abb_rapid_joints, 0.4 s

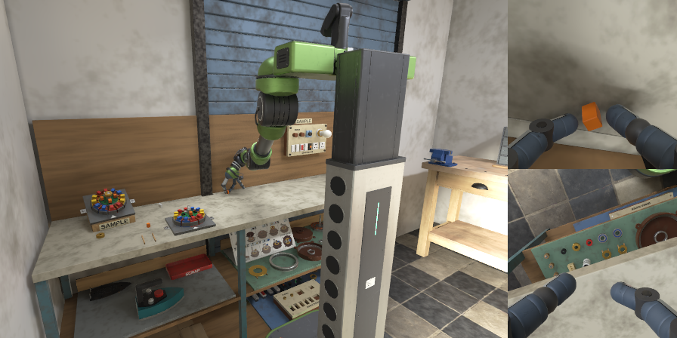R joints 43 -7 138 -35 -106 -137, 267 -479 98, 0 0 -100, 24 97 1, 66, tips 0 -21 146, 12 104 128, -12 21 147. L joints -18 46 43 -46 -103 -59, 715 129 19, 18 16 -97, -25 96 11, 64, tips 0 19 144, 12 -106 126, -12 -18 147. Torso joints 581. Base. Camera -701 752 519, 85 -48 -23, -49 -87 -1
T_ROB_R: MoveAbsJ [43.3,-6.7,137.9,-35.2,-105.6,-136.7], vmax, fine, tool0;
T_ROB_R: g_MoveTo 66.4;
T_ROB_R: Set_thumb [0.0,-21.2,145.6];
T_ROB_R: Set_index [11.5,103.7,128.1];
T_ROB_R: Set_middle [-11.5,21.0,147.0];
T_ROB_L: MoveAbsJ [-17.7,46.5,42.6,-45.9,-103.3,-59.0], vmax, fine, tool0;
T_ROB_L: g_MoveTo 63.9;
T_ROB_L: Set_thumb [0.0,19.1,144.4];
T_ROB_L: Set_index [11.5,-105.8,126.1];
T_ROB_L: Set_middle [-11.5,-17.9,146.5];
Set_torso [581.2];
Set_base [0.0,0.0,0.0];

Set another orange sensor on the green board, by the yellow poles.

T_ROB_R: g_MoveTo 65.8;
T_ROB_R: Set_thumb [0.0,-21.4,145.8];
T_ROB_R: Set_index [11.5,104.0,128.4];
T_ROB_R: Set_middle [-11.5,20.9,147.0];
T_ROB_L: MoveAbsJ [-17.7,46.4,42.8,-45.9,-103.3,-58.9], vmax, fine, tool0;
T_ROB_L: g_MoveTo 57.9;
T_ROB_L: Set_thumb [0.0,16.1,145.4];
T_ROB_L: Set_index [11.5,-106.4,125.3];
T_ROB_L: Set_middle [-11.5,-10.9,144.5];
Set_base [-0.1,-0.1,0.0];
